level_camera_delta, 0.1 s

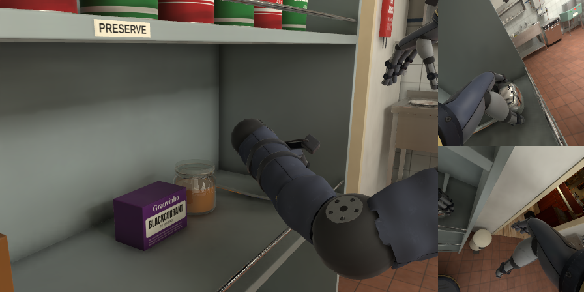R 430 80 931, 0 100 0, -53 0 85, 96, tips 15 -12 123, 21 106 124, 4 106 125, -13 107 122, -28 104 102. L 174 304 843, 30 92 24, -43 35 -83, 69, tips 15 0 125, 21 -83 125, 4 -85 126, -12 -78 121, -27 -80 109. Camera 339, 0 24 97, 100 0 0

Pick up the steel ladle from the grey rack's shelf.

R500500500 L500500500500500500489t501500500i500501500m500501500r500499500l500500500
